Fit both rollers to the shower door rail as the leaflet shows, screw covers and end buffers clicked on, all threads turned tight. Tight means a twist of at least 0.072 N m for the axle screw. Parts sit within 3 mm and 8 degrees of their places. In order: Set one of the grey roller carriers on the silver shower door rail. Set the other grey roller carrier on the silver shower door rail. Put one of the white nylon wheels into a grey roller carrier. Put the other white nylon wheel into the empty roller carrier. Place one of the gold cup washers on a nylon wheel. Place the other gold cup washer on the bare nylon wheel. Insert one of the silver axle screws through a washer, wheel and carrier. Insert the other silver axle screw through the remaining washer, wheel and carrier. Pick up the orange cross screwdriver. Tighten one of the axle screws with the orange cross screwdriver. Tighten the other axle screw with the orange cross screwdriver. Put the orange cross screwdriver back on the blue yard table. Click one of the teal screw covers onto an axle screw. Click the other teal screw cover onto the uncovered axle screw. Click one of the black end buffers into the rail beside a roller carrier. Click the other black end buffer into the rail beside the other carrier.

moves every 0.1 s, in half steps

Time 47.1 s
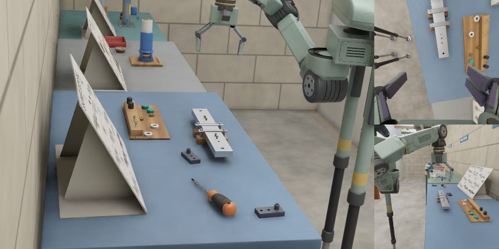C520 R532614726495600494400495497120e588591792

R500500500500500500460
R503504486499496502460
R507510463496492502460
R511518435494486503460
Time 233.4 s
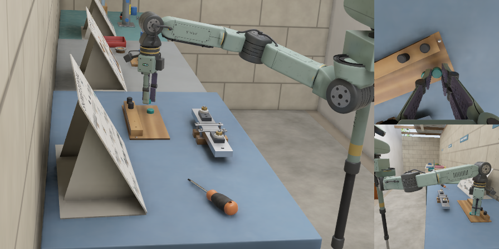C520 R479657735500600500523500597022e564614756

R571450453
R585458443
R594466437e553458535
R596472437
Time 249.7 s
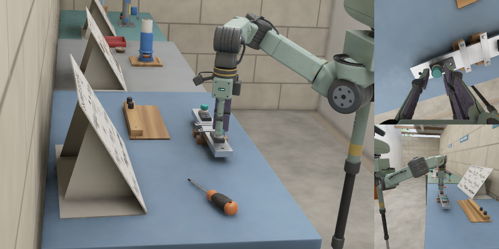C520 R533649654500600500518500598032e560598740

hold
hold
R500490502
R500476502
R489466514499500504500
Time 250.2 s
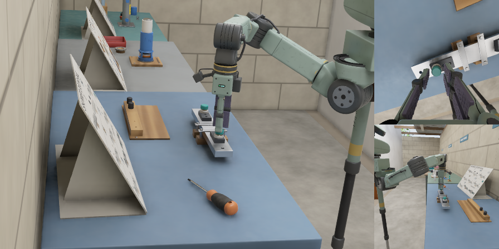C520 R533646654499600500518500598032e560597740

R474468534501500508500
R455478559504502513500
R438484579505502519500
R432492590505500521496
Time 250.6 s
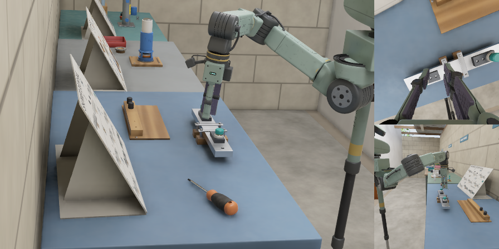C520 R523641668488599502519500598032e565595747

R427496595504500523500
R425502595504500523500e534516550
R425504597506500523500e532520548
R427506595506500523500
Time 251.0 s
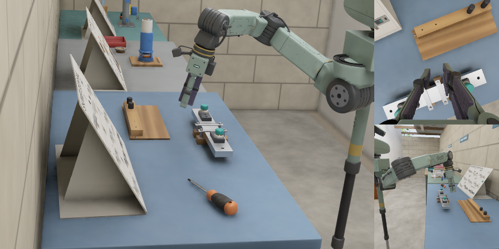C520 R507642688473596505519500598028e573598758

R427506595506502523500
R427506595504502525500
R427508593504500525500
R430510590504500523500
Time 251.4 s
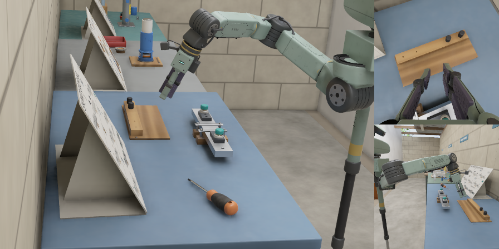C520 R493643706459591508519500598028e580603766

R436510580505500521500
R446508568505500519500
R456508557504502515500
R464510547502502512500
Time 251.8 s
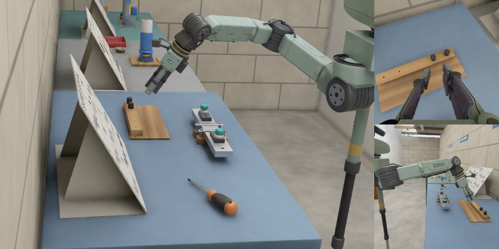C520 R481645722447584511520500598028e583607771

R469510539502500511500
R471512540502500511500
R472514536502500511500
R477516529501500508500
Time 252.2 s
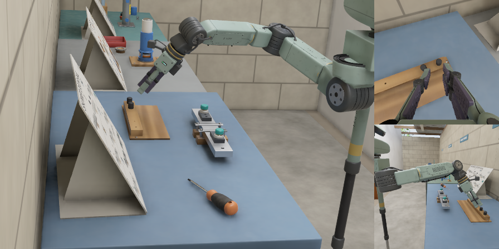C520 R474648730441580512520500598028e585611773

R487518516
R495516507502500502500
hold
hold
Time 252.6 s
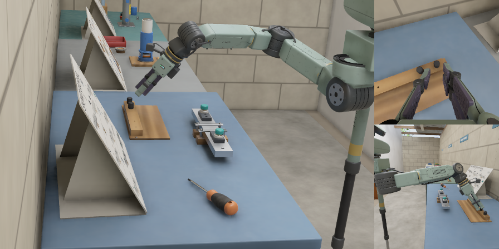C520 R473650732440579512520500598028e585613774

hold
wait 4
R479506505498500498500
R458510509499500496500
R454516508499500496500
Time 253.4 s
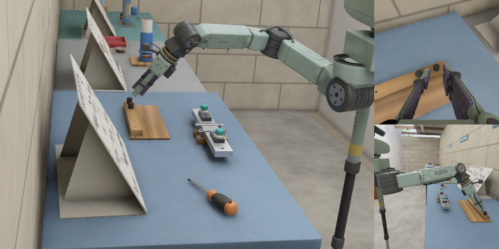C520 R469651733441580512520500598028e582613772

R464520508498500498500
R479524505
R492524501500500500500
R498514500
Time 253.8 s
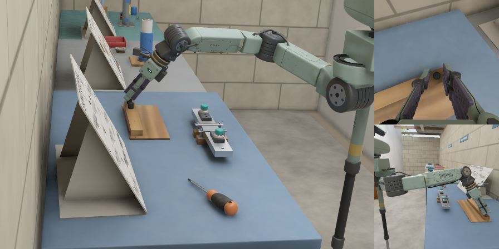C520 R464656734442581511520500598028e578616770

hold
R502500500
hold
hold
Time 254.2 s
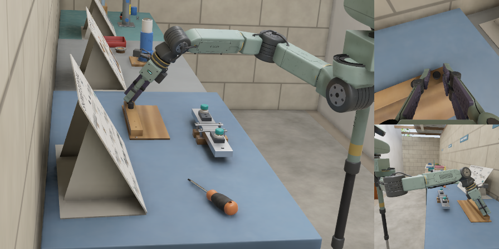C520 R464656734442581511520500598028e578616770

hold
hold
R500500500500500500472
hold
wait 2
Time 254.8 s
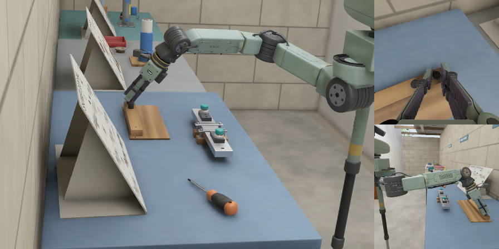C520 R464656734442581511520500598017e578616770

hold
hold
hold
hold
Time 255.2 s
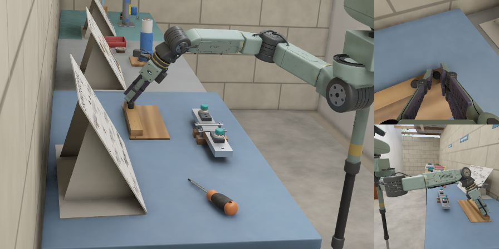C520 R464656734442581511520500598016e578616770

R500490500
R502472498
R517458495500498500500
R543458487
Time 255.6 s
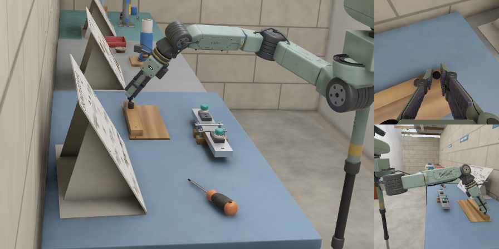C520 R464653733442581511520500598016e579614770

R572466480500496498500
R598474472500494498500
R611484468500492498500
R613494468500492498500
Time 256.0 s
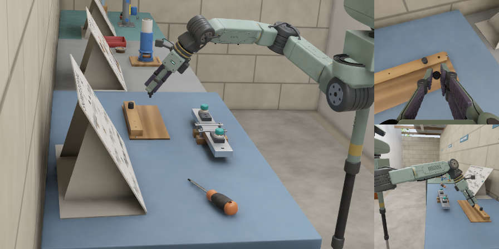C520 R484645728441580509516500599016e591609776

R607498467498492498500
R598500470498494498500
R585504476498494498500
R572506480
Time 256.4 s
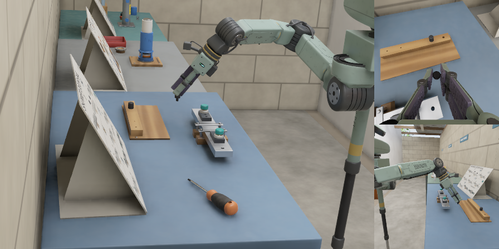C520 R505645722441581506511500599016e604609782

R558506483500496498500
R549510484500496498500
R537514488
R526518492
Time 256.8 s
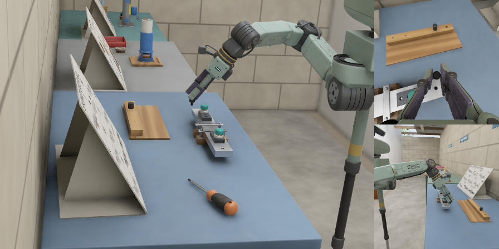C520 R515647719441581505508500600016e610609784

R513514496500498500500
hold
hold
R500500500
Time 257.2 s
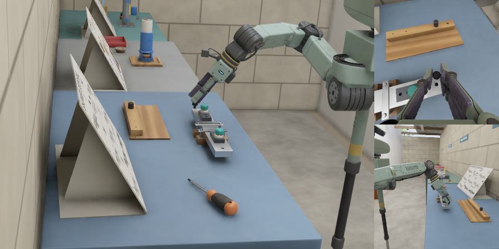C520 R517649718441581505508500600016e611610784

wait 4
R502500500
R506502499
R510502500
R512500500
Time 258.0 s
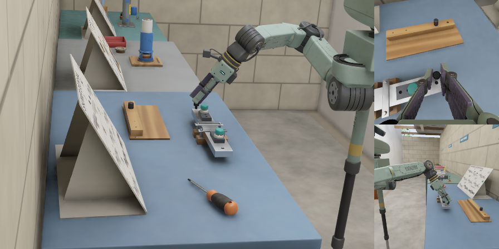C520 R519649718441581505508500600016e612610785

R512500500
R511502498
R512502498
R512500500
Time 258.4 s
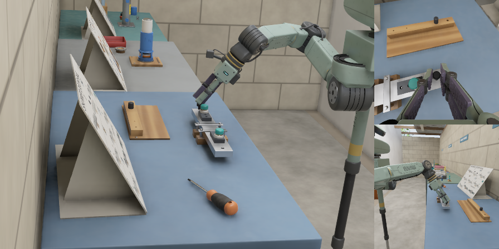C520 R521649718441581505508500600016e614610785

R508502499
R504506501
R500510500
R500510500
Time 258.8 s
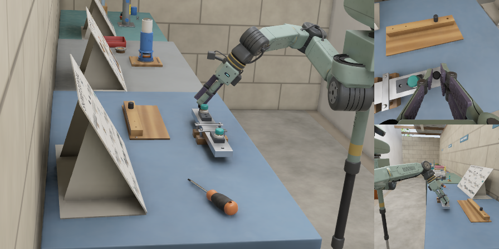C520 R522651718441581505508500600016e614611786

R500510498
R500510500
R500508500
R500504500
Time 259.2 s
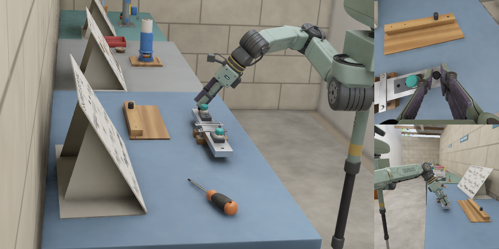C520 R522653718441581505508500600016e614612786

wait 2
R500502500
R500506500
R500508500
R500510500
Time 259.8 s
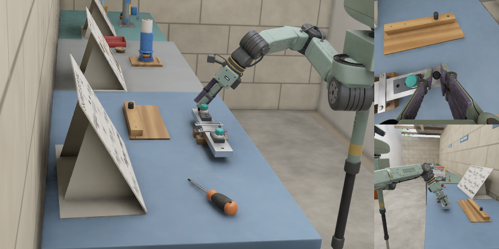C520 R522653718441581505508500600016e614612786

R500512500
R500516500
hold
R500510500
